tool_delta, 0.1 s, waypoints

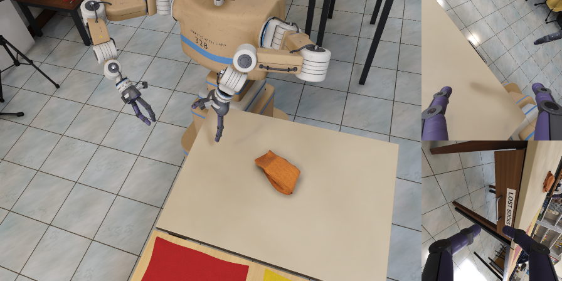R -338 1096 893, 53 62 -58, 56 -77 -31, 35, tips 0 -26 146, 0 25 147. L -111 1015 804, -45 89 1, -53 -28 80, 126, tips 0 75 146, 0 -74 147. Base. Camera 1894, -8 81 58, 100 9 0

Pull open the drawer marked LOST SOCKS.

R502504569487484499501t500500500i500500500 L471404459513501498500t500500500i500500500 B500499500
